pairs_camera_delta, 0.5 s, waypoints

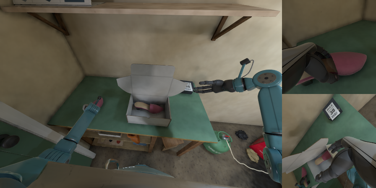R 313 -40 507, -96 -1 28, 27 26 93, 86, tips 15 -4 124, 21 98 125, 4 97 125. L -384 117 767, 6 24 97, 99 9 -9, 55, tips 15 -13 125, 22 -90 126, 4 -77 126. Base. Head 6 48. Camera 1476, 0 -67 -74

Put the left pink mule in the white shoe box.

R: position x=+0 y=+0 z=+0 grip=+1 thumb thumb_x=+0 thumb_y=+0 thumb_z=+0 index index_x=+0 index_y=+0 index_z=+0 middle middle_x=+0 middle_y=+0 middle_z=+0 | L: position x=+0 y=+0 z=+0 grip=-19 thumb thumb_x=+0 thumb_y=-12 thumb_z=-2 index index_x=-1 index_y=+13 index_z=-1 middle middle_x=+1 middle_y=+4 middle_z=-2 | base forward=+0 left=+0 turn_left=+0.0 | head pan=+0.1 tilt=+0.1
